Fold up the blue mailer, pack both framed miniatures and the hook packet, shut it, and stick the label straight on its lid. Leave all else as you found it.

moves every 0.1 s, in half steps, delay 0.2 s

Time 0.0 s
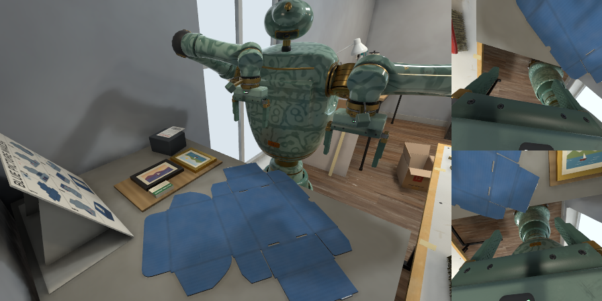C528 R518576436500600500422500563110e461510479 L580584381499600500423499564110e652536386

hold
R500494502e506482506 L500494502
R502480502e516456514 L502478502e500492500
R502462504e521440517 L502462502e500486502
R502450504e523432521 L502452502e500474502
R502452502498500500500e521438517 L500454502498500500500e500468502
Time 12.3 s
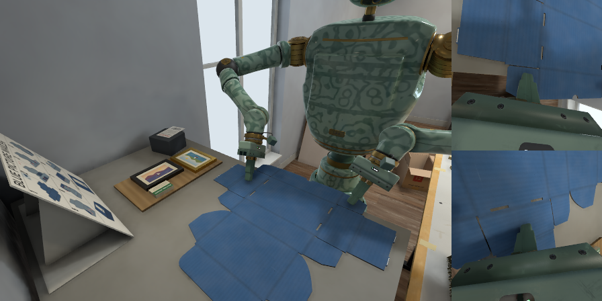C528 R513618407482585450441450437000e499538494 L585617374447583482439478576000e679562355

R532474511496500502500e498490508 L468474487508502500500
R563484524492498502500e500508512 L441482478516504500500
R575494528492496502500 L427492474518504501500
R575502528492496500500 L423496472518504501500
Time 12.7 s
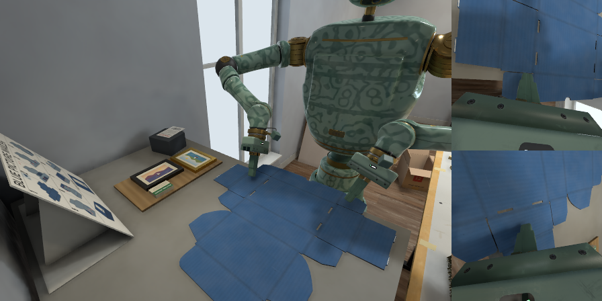C528 R518614409481584449441449437000e499536495 L580613373448584486439475575000e676559353

R575500526492498500500 L425496470518506501500
R577500528492498502500 L427494472518506501500
R577502528492496502500 L427494472518504501500
R577502528492496500500 L425496472518504501500
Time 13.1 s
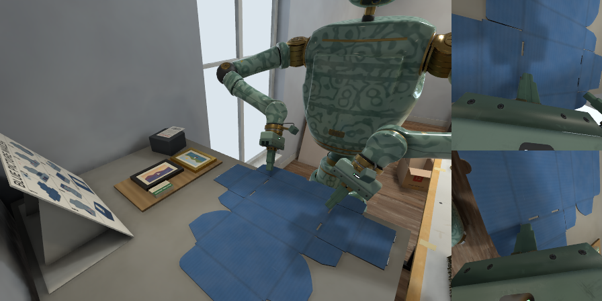C528 R535614415482580443443444439000e500542497 L563612366447585500442464573000e664558351

R575502528492498500500e516542484 L427498472518506501500
R571506526492498502500 L427498472518506501500
R552528515494498502500 L427496470518504501500
R526550499494498502500 L429498474516504502500
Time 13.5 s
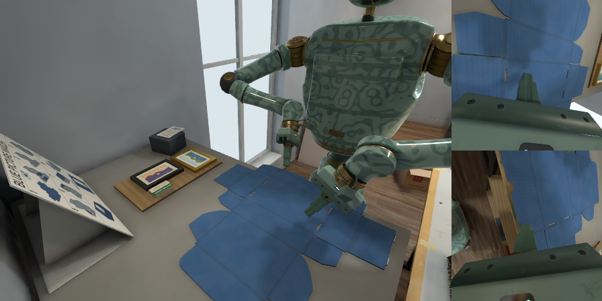C528 R552614421482576438445440442000e503551494 L546612360447583514446453570000e650558352

R500560486494498504500 L441508478514504502500
R483556480e510514492 L458522485510502502500
R481526481498500502500e500496490 L480528493
R486494484 L496528498500500500500
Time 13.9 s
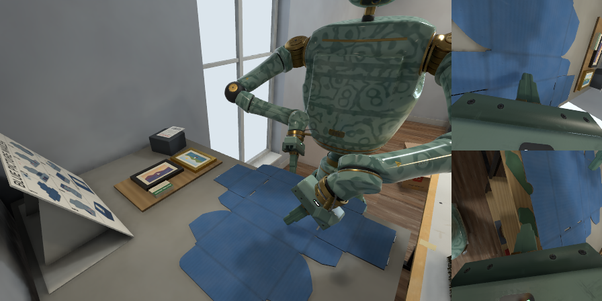C528 R556623421481574435447437444000e507561492 L533612354446581525448445565000e632558357

R490460490502500498500 L502520500
R492436494 L502512500
R492428492504500498500e480452495 L502510502
R490430486504500498500e482448491
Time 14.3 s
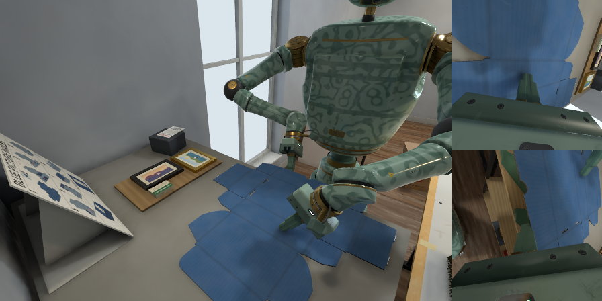C528 R553621417481574435447437444000e506559491 L530617353446580527449443565000e627560361

R485430480502500498500e484448492
R481432479502500498500e484446492
R477436475504500498500
R473438471504500498500
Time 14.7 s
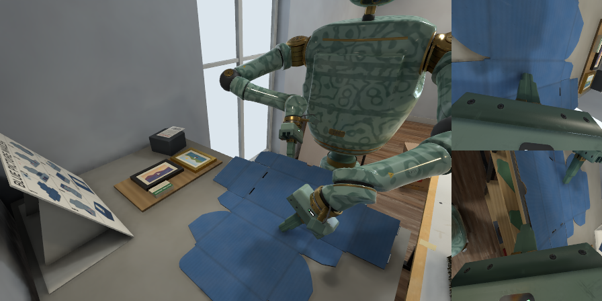C528 R551606415483576437446439442000e503548490 L530617353446580526449443565000e627560362

R471438467502500496500
R467442465502502496500
R465446463504502498500
R467456465
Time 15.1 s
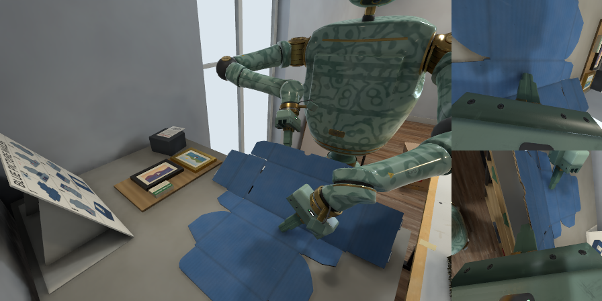C528 R545592409486577438444442440000e500536489 L530617353445580526449443565000e627560361

R492498490500500500500
R514542516496500502500
R525558527496500504500
R523558523496500504500 L504506502500500498510
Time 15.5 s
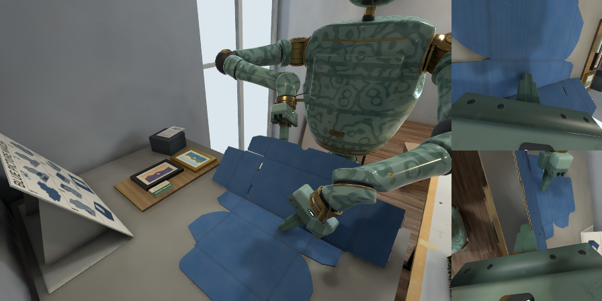C528 R542588405486578439444443440000e499530489 L530617353445579526449443565000e627560361

R521556519496500504500e508546500 L506490500500500498507
R519556517496500504500e510546500 L512474496500500496504
R518554515494500504500e510548504 L514446500
R516554516494500504500 L516430508498500496521
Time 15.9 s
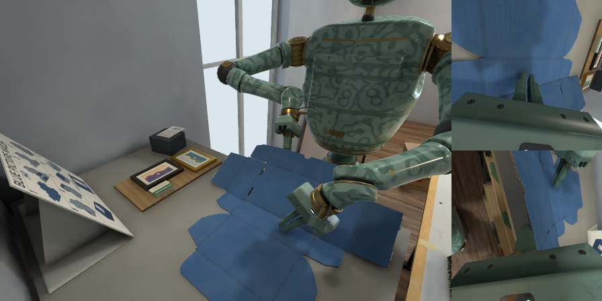C528 R546599411483576437446440441000e501540489 L530616353446580526448444565006e628560361

R506552508494500506500 L518446513490498488500
R496548498492500506500 L519472519481496481521
R496528496 L519486523477494475500
R500508500 L521492529477492475521
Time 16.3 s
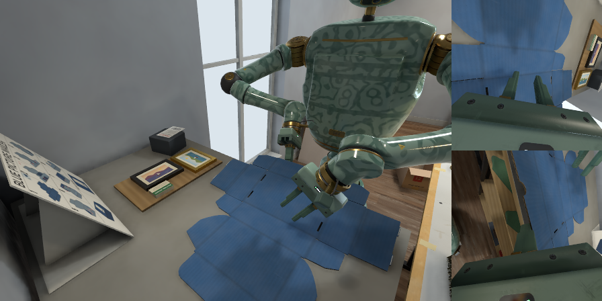C528 R549611413480573434448435444000e503551490 L533604354449583523445448566032e633553355

L521496531477492475500
L521504527477494477518
L517522524475494479500e468480511
L513542522475494479513
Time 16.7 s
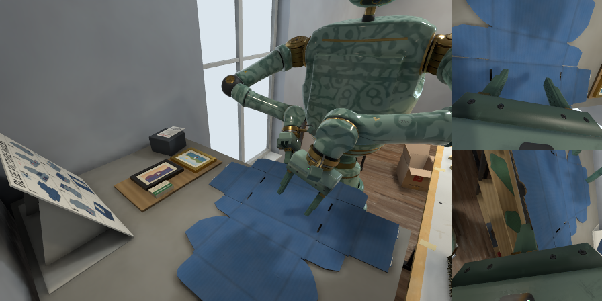C528 R549615412479571432449433446000e504554491 L538602361467594503433474569089e629546354

L508556516479494483500
L504562508482494487500
R500500500 L502548504488498492500
L502528504496500496500
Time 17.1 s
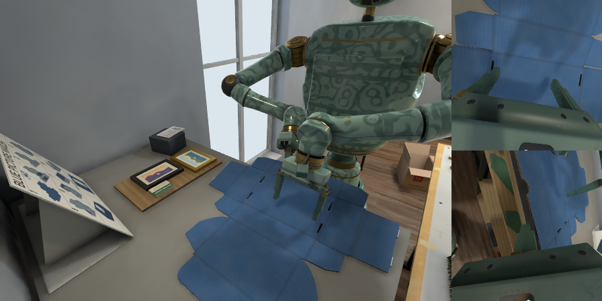C528 R549615412479571433449433446000e504554490 L541613365481597486427495569106e622545358

L504520502
L502522500
hold
L502518500
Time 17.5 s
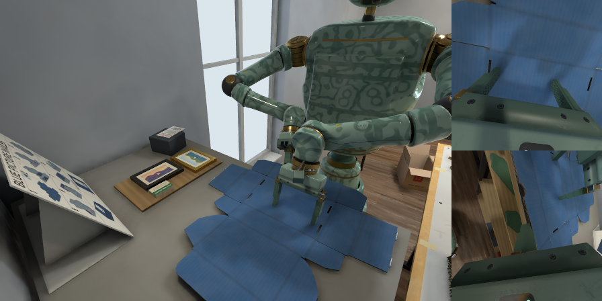C528 R549615413479571433449433445000e504554491 L540617365482597483427499568105e619548361

hold
hold
L502520500
R498496498 L502524500
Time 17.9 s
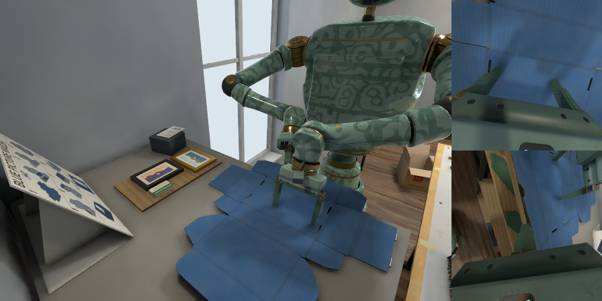C528 R549615413479571433449433445000e504554490 L540617365482597483427499568105e619548361

R492488490500498500500
R483480482500494500500
R479480479500492498500
R477484477500490496500
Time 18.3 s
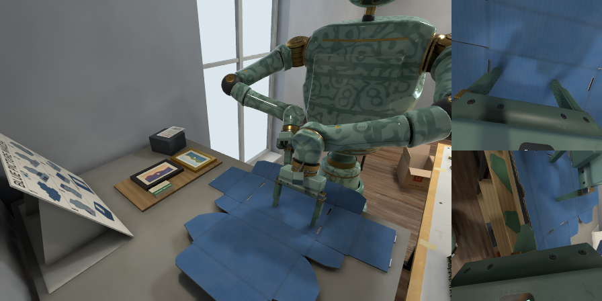C528 R548614411480571433450434445000e504553490 L541618366483597483427499568105e619549361

R481492483
hold
hold
R490490484502498494500e496474492
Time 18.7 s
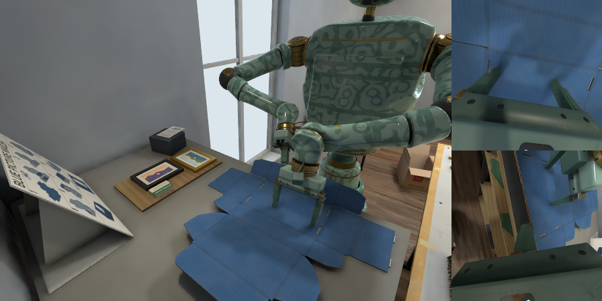C528 R545611408486572432452435442000e502547491 L540618365483597482426499567105e619549361

R483480472504494488500
R481482465506494486500
R479488465508494486500
R477494467510494484500
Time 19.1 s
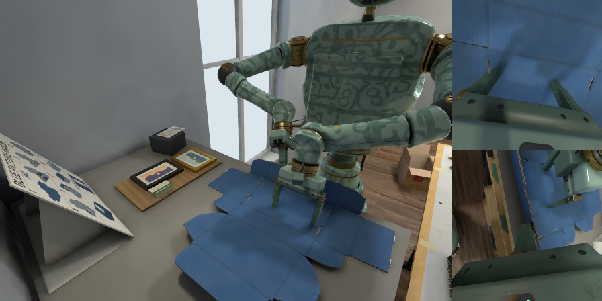C528 R543609405492574433450439439000e501542491 L540618365483597482426499567105e619549361

R475500469511496480500
R475506471513496480500
R473510471513496480500
R477512477510500486500
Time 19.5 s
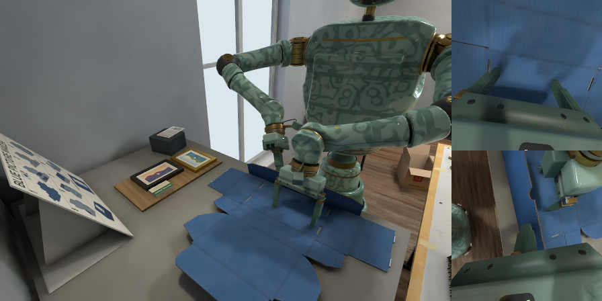C528 R539608398506580440445452432000e500533487 L540618365482597482426499567105e619549361

R481512483506502494500
hold
hold
R498492502502502502500
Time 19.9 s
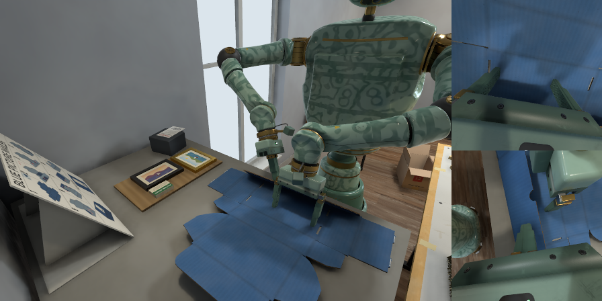C528 R536610394514583445442463428000e502527481 L540618365483597482426499567105e619549361

R504482510
R513470520504504504500
R519460529506504506500
R519456539510504504500
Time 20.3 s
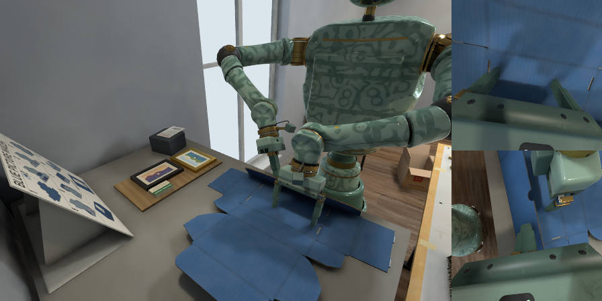C528 R537607396513584447441463428000e501525481 L540618365483597482426499567105e619549361

R515458550514504502500e502444512
R504470558522506497500e502442516
R488482562530506493500e503460520
R480488567536506491500e497478530
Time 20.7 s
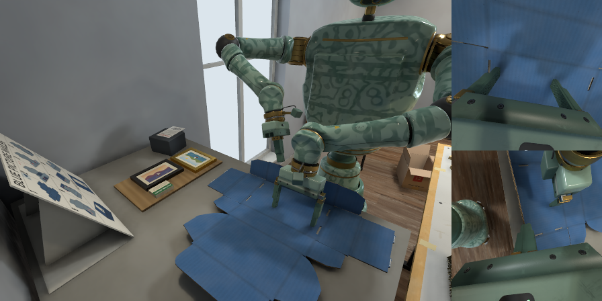C528 R540598406509588453440467427000e501516484 L540618365483597482426499567105e619549361

R478490567536506491500
R484494554528504493500
R489496536520504493500
R493498520514502496500
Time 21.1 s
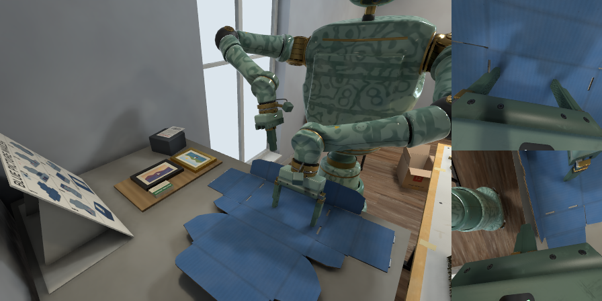C528 R536595420512596475435489425000e500510491 L540618365483597482426499567105e619549361

hold
hold
hold
hold
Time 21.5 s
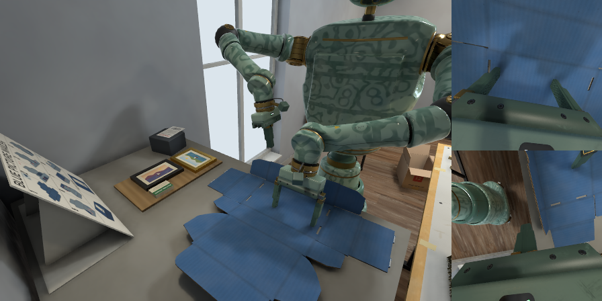C528 R535595424514597482434496425000e500508492 L540618365483597482426499567105e619549361

R500502500
R498504500
hold
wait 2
R498518500500500498500
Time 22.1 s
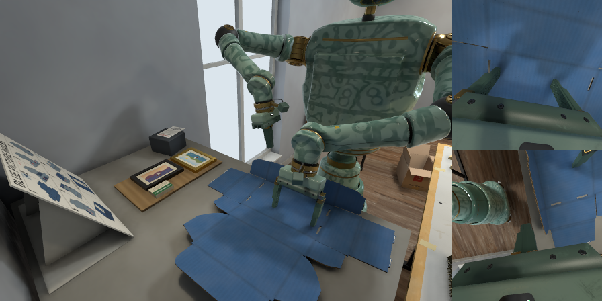C528 R535595424514597482434496425000e500508492 L540618365483597482426499567105e619549361

R496542500502500496500
R490562500502500494500
R482572499502498492500
R466552491502498494500e492558508
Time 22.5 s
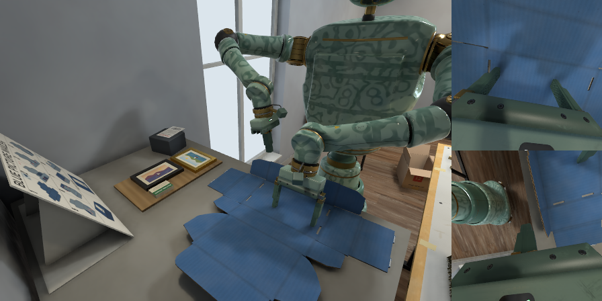C528 R534601424516597483434498425000e500511492 L540618365483597482426499567105e619549361

R453524481500500498511
R455508473
R467502469500500500537
R489504472500500502500
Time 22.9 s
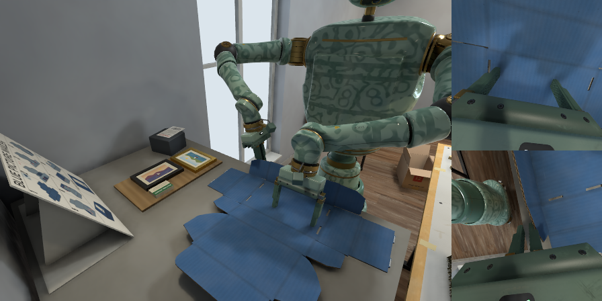C528 R526611421520597484435501424010e499523492 L540618365483597482426499567105e619549361

R511506478500498504531
R533504477502496504500
R541502469502494504489
R543500463504496504500
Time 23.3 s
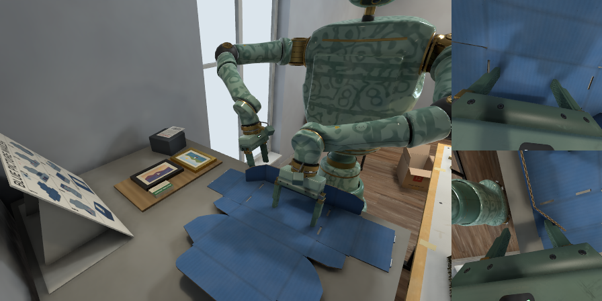C528 R526611416519597484436500424071e500523487 L540618365483597482426499567105e619549361

R541500459504498504463
R535500453504500506500
R525500453504500506477e528490441
R513500462e521496459
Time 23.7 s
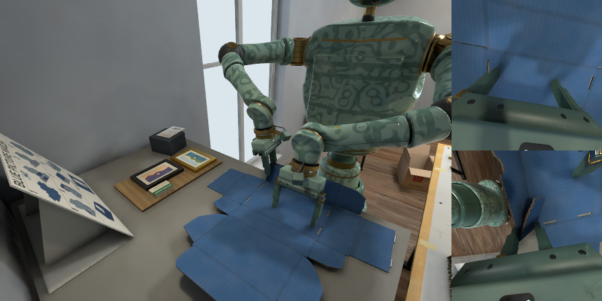C528 R534611409516598487437500422032e503523476 L540618365483597482426499567105e619549361

R513502474
R508502486
R504500492500500498517
R502496494
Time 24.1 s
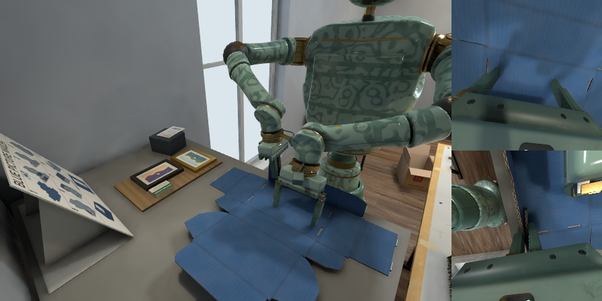C528 R537611401513599490437500422009e508522467 L541618365483597483427499568105e619549361

R498486496498498498527
R490462504494500494500
R486438508492502490500
R478438511490508486500
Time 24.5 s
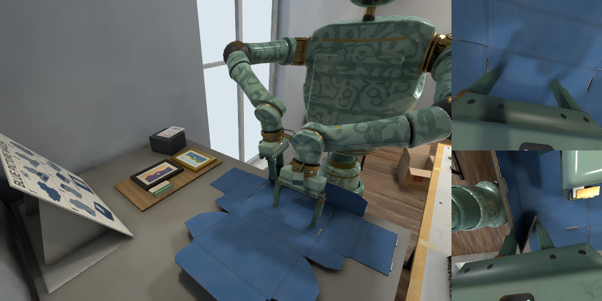C528 R537610401513599490437500422036e508522467 L541618365483597483427499568105e619549361

R470452513490514484500
R464472517490522484500 L502512500
R462484517490528484503 L500508500500500500500
R462492517492528484500 L496508496
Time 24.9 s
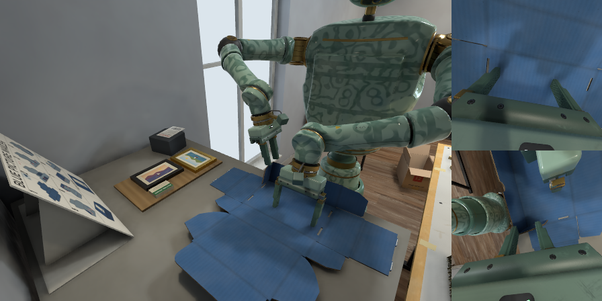C528 R532596404522595479431501428036e503518478 L541618365483597483427499568105e619549361

R460494517492528484500e488506556 L492508490
R460494517492528484500 L485508480
R458494515492528484500 L481508475
R460494515492528484500 L481508475
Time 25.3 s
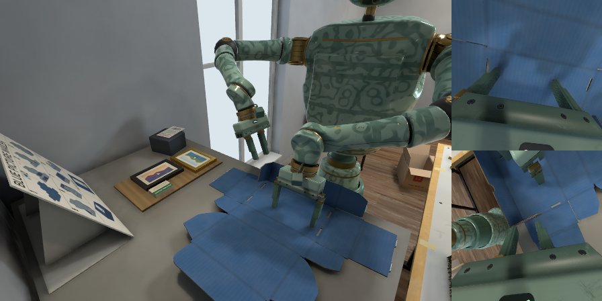C528 R523594408528590467417505444038e499519491 L539618364483597483427499568105e619549362

R460494517492528486500 L481508473
R468496513492522488500 L485508478500500500500
R476498509494516492500 L487508482
R488498504498508496500 L494508490
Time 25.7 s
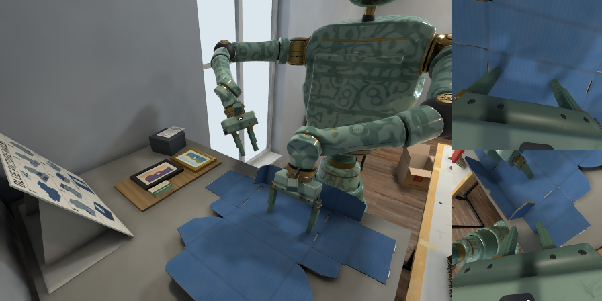C528 R514593411529584455408512463039e498522503 L536618359483597483427499568106e616549364

hold
hold
R500502498500500500500
hold
hold
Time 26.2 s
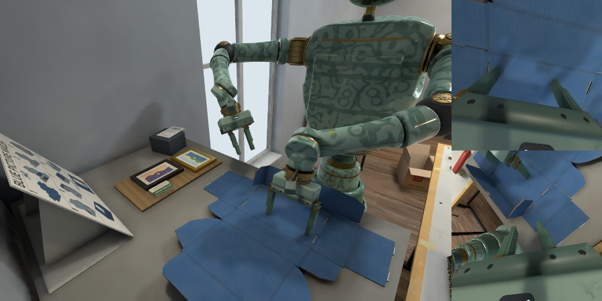C528 R512592412529583452407514467039e497523507 L534618358483597483427499568105e614549365

L502508498 B502500501
L504508502 B504499502
L506508504 B505499502
R498500498 L506508506 B506499503
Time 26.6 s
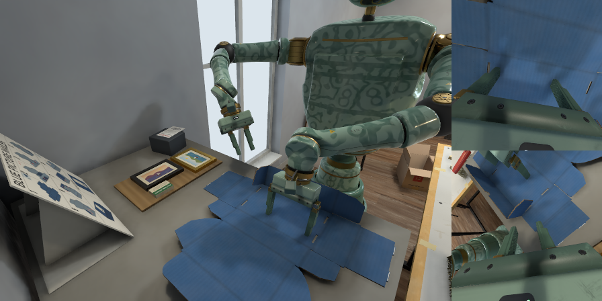C528 R512592412529583452407514467039e497523507 L534618358483597483427499568105e614549365

L510508510500502500500 B508498504
L512508514 B510497504
L512508516500502500500 B511497505
L513508518 B512497505
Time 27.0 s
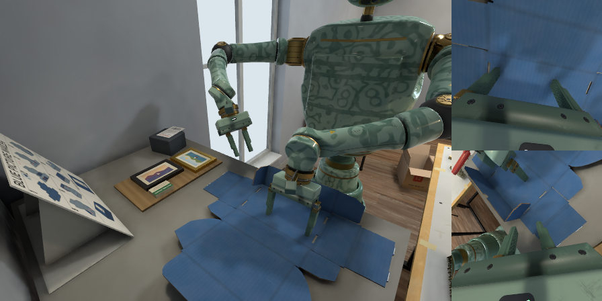C528 R510592409530583452407514466039e494523504 L534618358483597483427499568105e614549362

L517508520500502500500 B514496506
L517508522500504500500 B514496506
L517508522 B515496506
L517508522 B516497507
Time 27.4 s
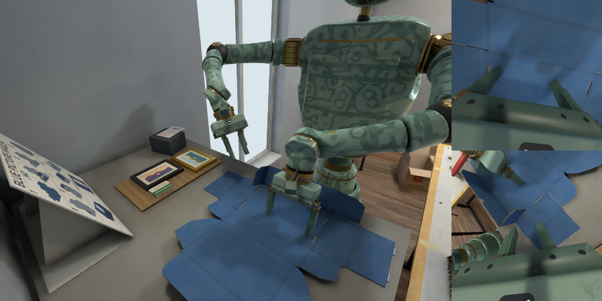C528 R506592404531583453408514465039e489523499 L534618358483597483427499568105e614549357

L517508522500504500500e510498492 B515497507
L517508522 B515496506
L517508522 B515496506
L517508522498502500500 B515496507
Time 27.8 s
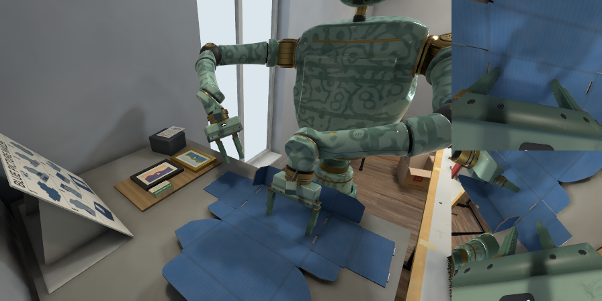C528 R502593398532583453408514463039e483523492 L535618358483597483427499568106e613549351

L517508522498504500500 B514496506
L515508520 B513497506
L513508518500502500500 B512497505
L512508516500502500500 B511497505
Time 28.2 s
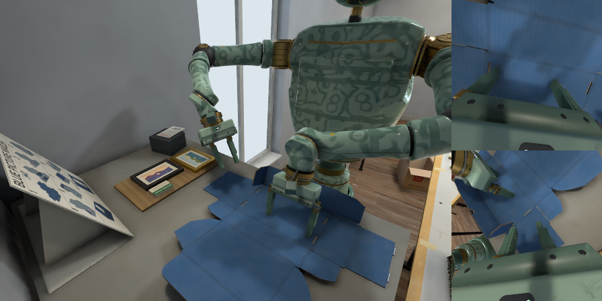C528 R498593392532583454409514461039e477523486 L535618358483597483427499568106e611549346

L510506514 B510498504
L510506510 B508498503
L508506508 B506498503
L506508506500502500500 B505499502
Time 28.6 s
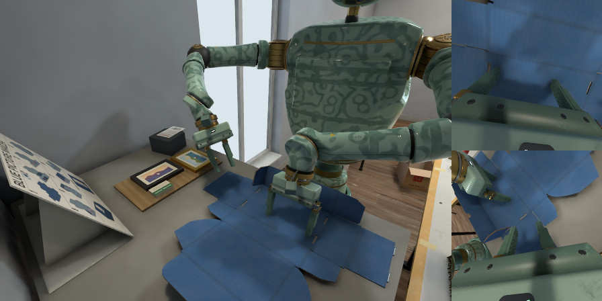C528 R495593387533583455410514460039e472523481 L535618357483597483427499568106e610549342

hold
L502506500
hold
hold
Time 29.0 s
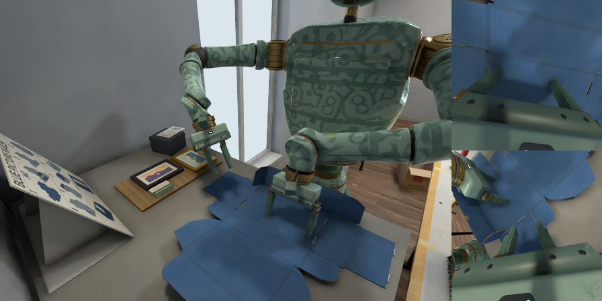C528 R493593385533583455410514459039e471523479 L534618357483597483427499568105e610549341

R494504498500504494503 L500504500500500500500
R486508494500510488506 L500508500
R480514493499516480500
R476516491499522476503
R472518491499522474500
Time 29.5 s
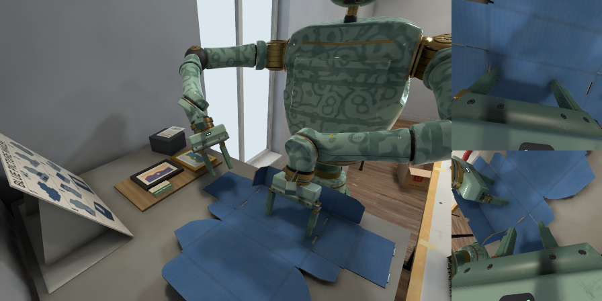C528 R492593385535581453409518462045e471525479 L534618357483597483427499568105e610549341

R472518489497522472503
R472518489497524472500
R470518489499524474503
R470518489499522474500e506542502
